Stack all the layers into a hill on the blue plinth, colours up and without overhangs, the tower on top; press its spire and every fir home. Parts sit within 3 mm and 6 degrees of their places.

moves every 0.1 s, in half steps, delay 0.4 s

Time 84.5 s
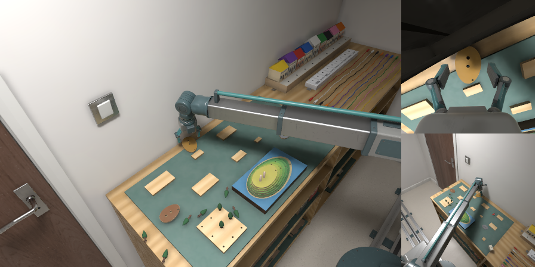C544 R476705464493598519594500534077e503649443

hold
hold
R500500500500500500480
hold
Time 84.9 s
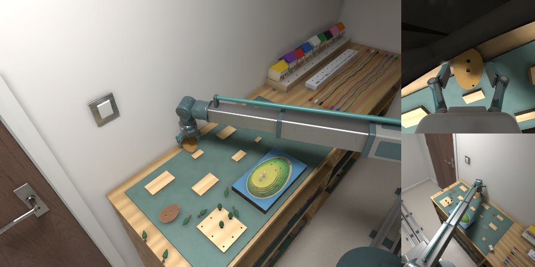C544 R476712464493598519594500534075e502655443

hold
hold
hold
hold
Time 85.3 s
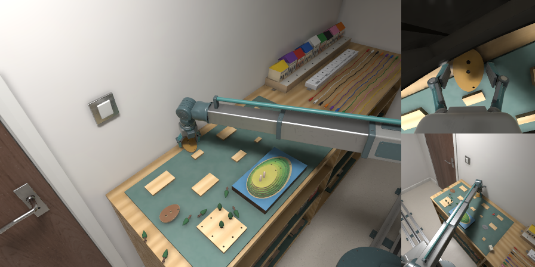C544 R476712464493598519594500534073e502655443

hold
R500500500
hold
hold
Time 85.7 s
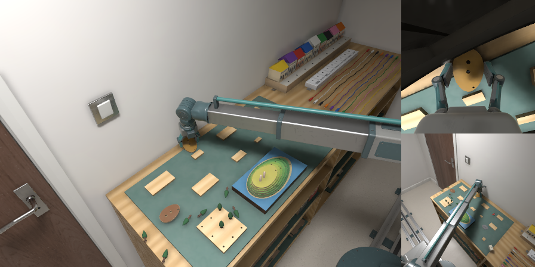C544 R476712464493598519594500534065e502655443

R500474500
R502446499500498500500
R514410488500486500500
R528390474500470500500
R553388450500446500500
R574398431500428500500
R591418414500418500500
